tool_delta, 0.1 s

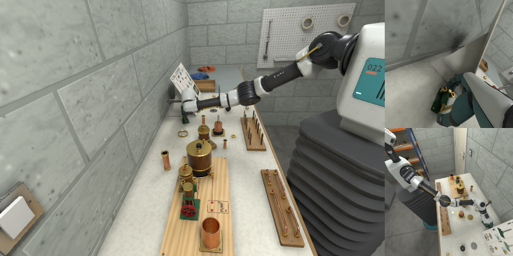R -80 559 1055, -2 100 9, -17 -10 98, 71, tips 15 4 125, 24 90 125, 7 90 125, -10 40 66, -21 39 60. Base. Camera 592, -3 52 85, 100 6 0

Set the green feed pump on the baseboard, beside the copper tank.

R500499504500500500501t500500500i500500500m500500500r500500500l500500500 B500500500
